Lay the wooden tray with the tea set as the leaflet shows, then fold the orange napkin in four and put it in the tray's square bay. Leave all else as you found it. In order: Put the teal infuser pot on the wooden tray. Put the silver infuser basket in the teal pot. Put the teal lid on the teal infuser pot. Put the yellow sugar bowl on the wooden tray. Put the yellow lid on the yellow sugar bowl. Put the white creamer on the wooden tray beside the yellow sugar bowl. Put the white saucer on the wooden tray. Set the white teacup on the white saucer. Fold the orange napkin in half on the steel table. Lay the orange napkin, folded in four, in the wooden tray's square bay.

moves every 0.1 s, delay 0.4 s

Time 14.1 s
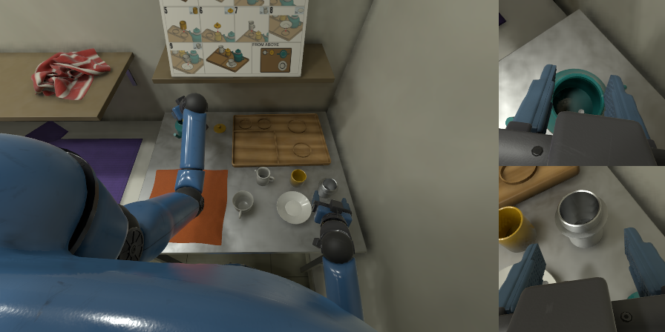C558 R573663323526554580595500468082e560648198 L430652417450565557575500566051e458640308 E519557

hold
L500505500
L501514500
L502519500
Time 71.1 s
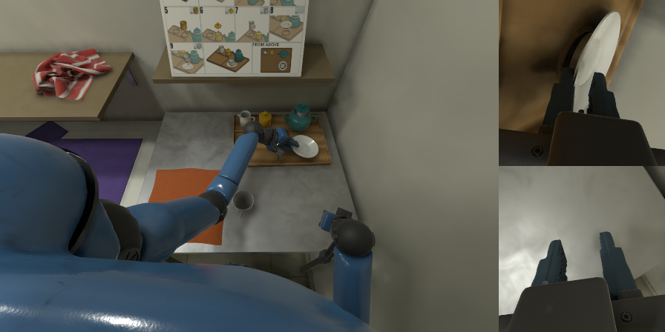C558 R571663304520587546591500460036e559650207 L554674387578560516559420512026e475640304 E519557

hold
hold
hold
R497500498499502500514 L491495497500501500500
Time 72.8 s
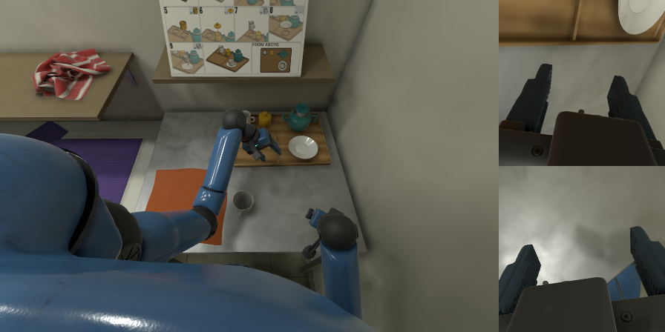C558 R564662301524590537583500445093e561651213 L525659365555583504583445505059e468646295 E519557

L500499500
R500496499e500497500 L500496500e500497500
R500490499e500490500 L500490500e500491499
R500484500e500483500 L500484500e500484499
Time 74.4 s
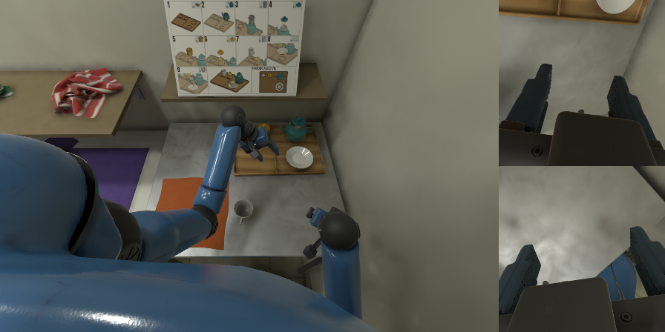C558 R564660301524590537583500445093e561653214 L523657363553585502585447504059e469646296 E519557

R500482499e500480499 L500481500e499480499
R500485499e501480497 L500485500e499481497
R500491500e501485496 L499491500e499487497
Re500493498
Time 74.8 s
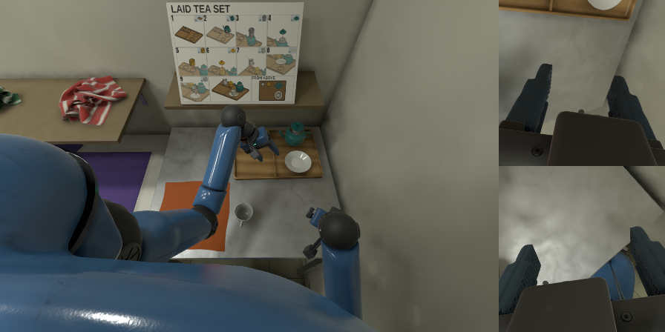C558 R564660301524590537583500445093e561653214 L523657363553585502585447504059e469646296 E519557

L500500500
hold
hold
hold
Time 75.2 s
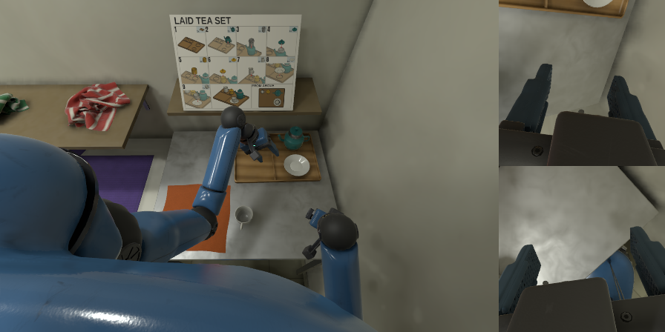C558 R564662301524590537583500445093e561652213 L523659363553585502585447504059e468646295 E519557

B501500503
B502500511
B505501524
B508501538
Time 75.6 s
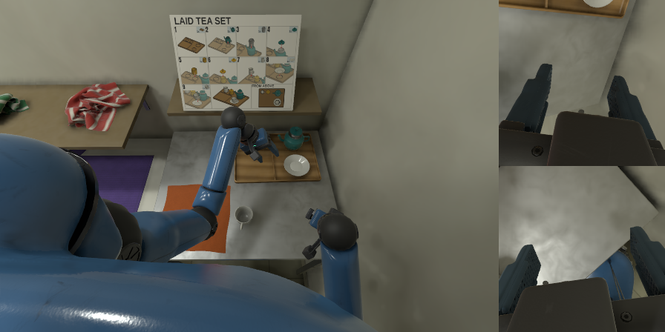C558 R564662301524590537583500445093e561651212 L523659363553585502585447504059e468646295 E519557

B511502550
B513502559
R499500501 B515503566
B516503572
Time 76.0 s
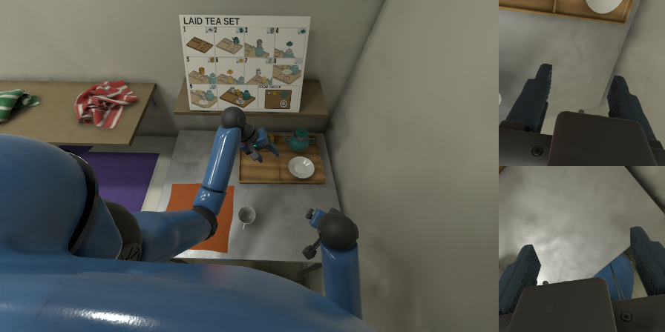C557 R564662302524590537583501445093e560651212 L523658363553585502585447504059e469646296 E519557

B516503574
B515503573
B514503570
B513503565
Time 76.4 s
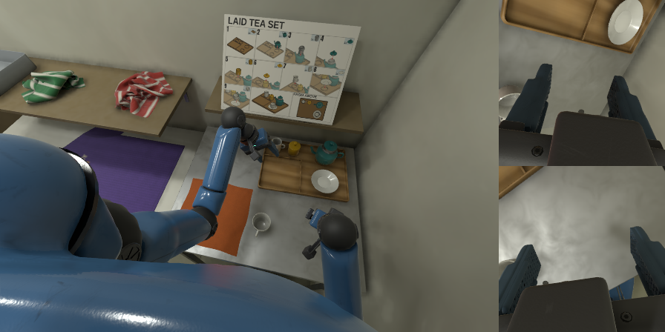C558 R564662301524590537583500445093e560651210 L523659363553585502585447504059e470646295 E519557

B512502557
B510502547
B508501535
B505500522
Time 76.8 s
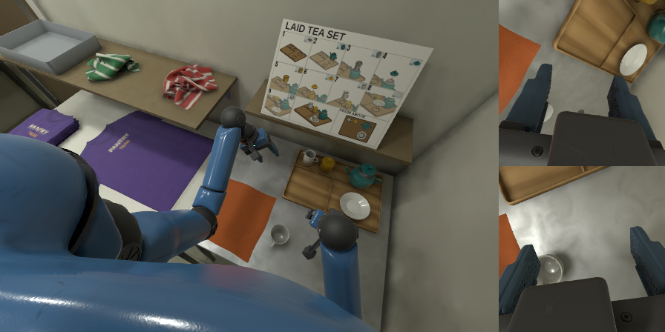C558 R564662301524590537583500445093e561651210 L523659363553585502585447504059e470646295 E519557

B502500509
hold
hold
hold
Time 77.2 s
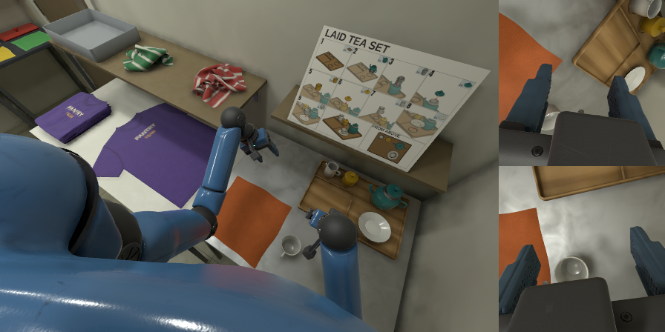C558 R564662301524590537583500445093e561651211 L523659363553585502585447504059e469646294 E519557

hold
hold
R495507498499504501500
R489515495497509502500
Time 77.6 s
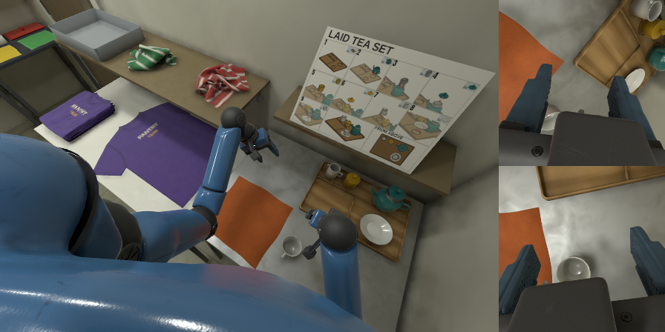C558 R564662301524590537583500445093e561651213 L523659363553585502585447504059e468646295 E519557

R483522492496513503500
R478526490495516504500
R476529489494517505500
R476530490495517506500
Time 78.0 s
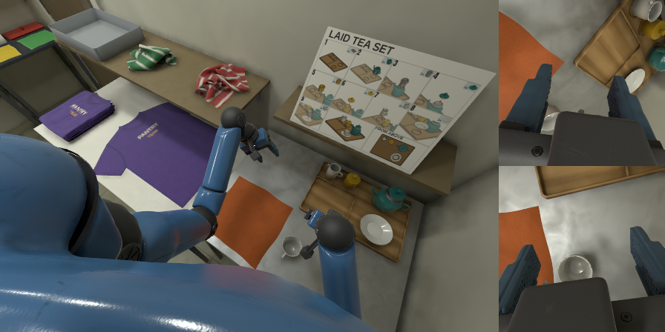C558 R563664300525591535581500441093e561651212 L523659363553585502585447504059e468646295 E519557

R475530490496518507500
R475529490496518507500
R475529490496517507500
R476528490497517507500
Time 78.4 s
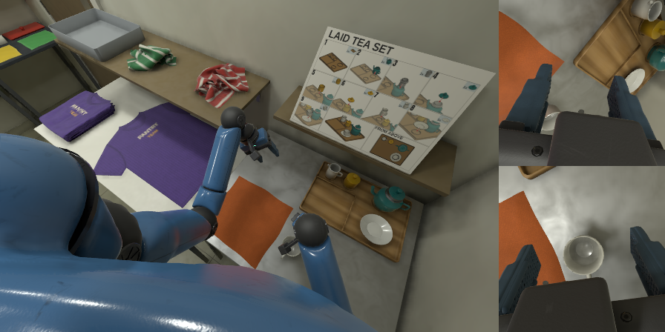C558 R553676296526594522564500424093e563652214 L523659363553585502585447504059e468646295 E519557

R480523492498514506500
R485517495498510504500
R492509497499506502500
hold
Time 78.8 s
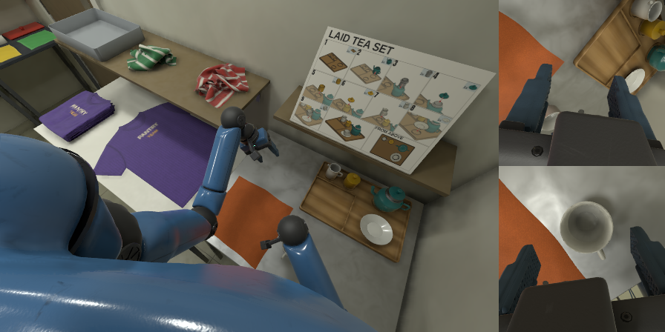C558 R542689292521597510542500409093e564652216 L523659363553585502585447504059e468646295 E519557

R500500499500500501500
R500499500
R501500500
R505506501
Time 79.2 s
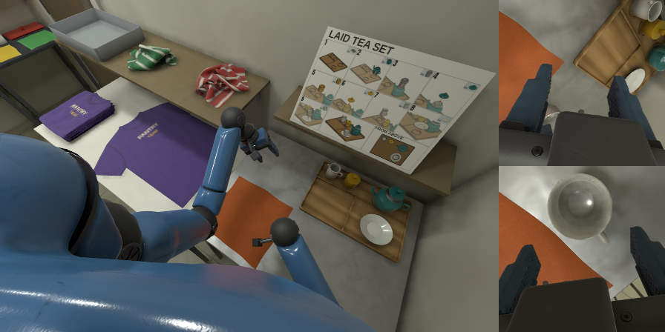C558 R537695290517598505529500404093e564652218 L523659363553585502585447504059e468646295 E519557

R509513502
R514518504
R516522505500499500500
R514522504
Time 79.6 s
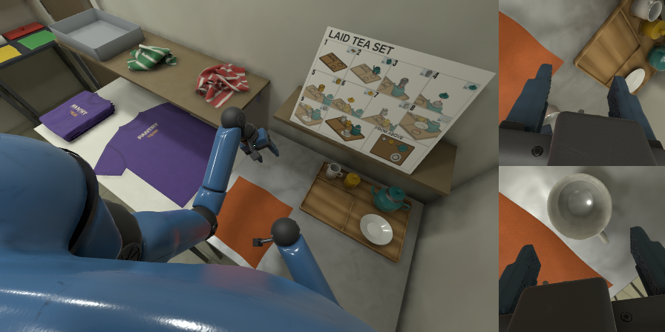C558 R537696290516599505529500404093e564652217 L523659363553585502585447504059e468646295 E519557

R510520502
R506517501
R503513500
R501507500
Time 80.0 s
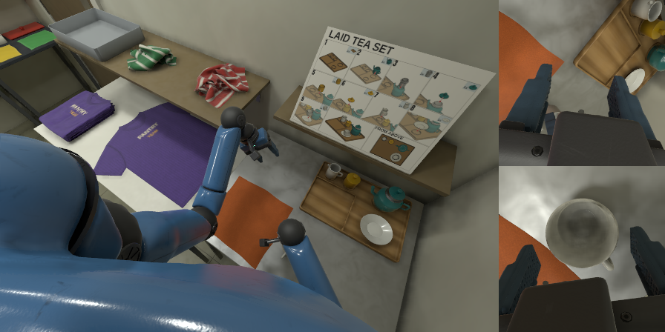C558 R543704292516599505530500405093e564652215 L523659363553585502585447504059e468646295 E519557

hold
hold
R500499500500500500467
hold
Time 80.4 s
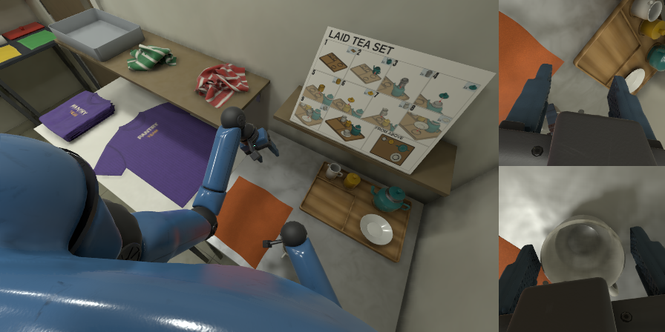C558 R546711292516599505530500405093e563652214 L523659363553585502585447504059e468646295 E519557

hold
hold
hold
hold
R500498500
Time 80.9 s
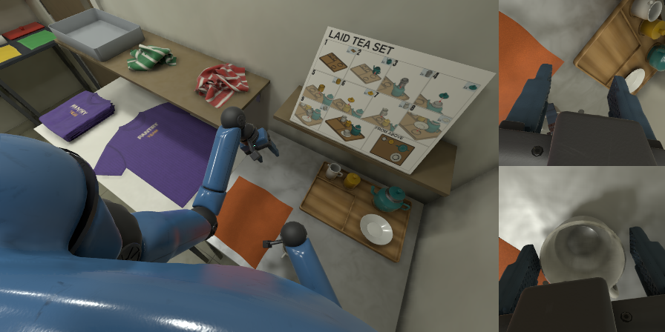C558 R546711292516599505530500405085e563652214 L523659363553585502585447504059e468646295 E519557

R500491500
R500484500
R500480500
R500480500
R500488500
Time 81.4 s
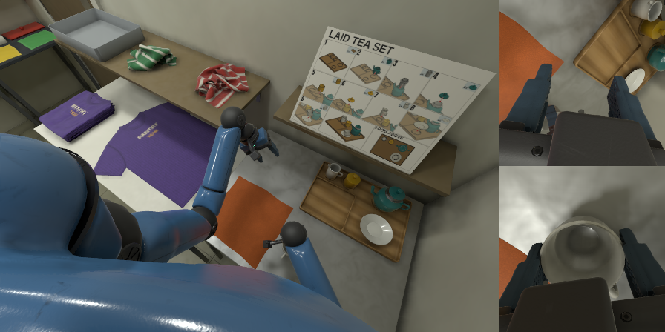C558 R546711292516599505530500405074e563652214 L523659363553585502585447504059e468646295 E519557

hold
hold
hold
hold
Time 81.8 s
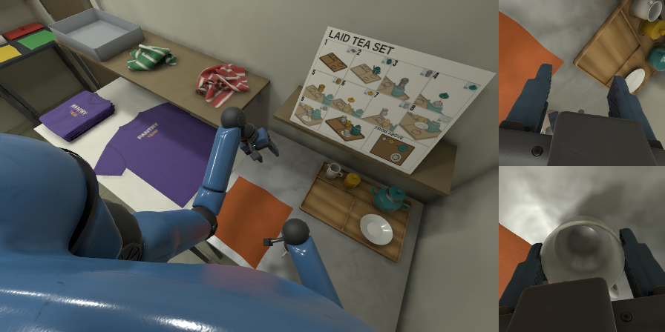C558 R546703292516599505530500405074e563652214 L523659363553585502585447504059e468646295 E519557

R507499501500496500500
R515498503500491500500
R523498505500487500500
R529498506500484500500
R531498507501482500500
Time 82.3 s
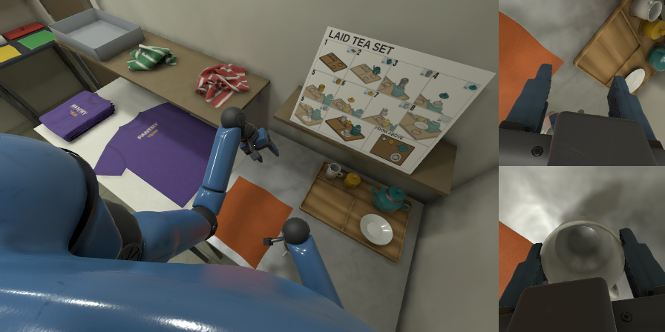C558 R546703292516599505531500405074e563652214 L523659363553585502585447504059e468646295 E519557

R532498507501481500500
R532497507500481499500
R532497507500481499500
R531498507500481499500
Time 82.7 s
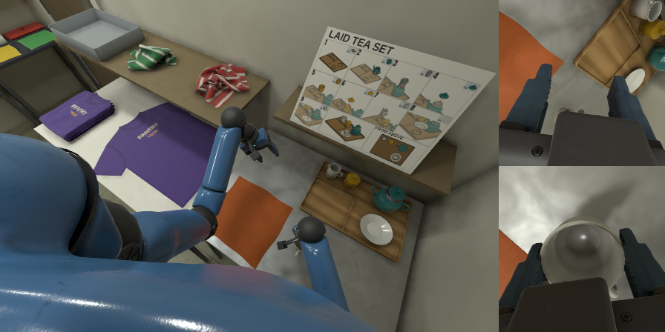C558 R557702295514599508550500414074e562651212 L523659363553585502585447504059e468646295 E519557

R531498507500481499500
R531498507500482500500
R532497507500482500500
R532497507500481499500
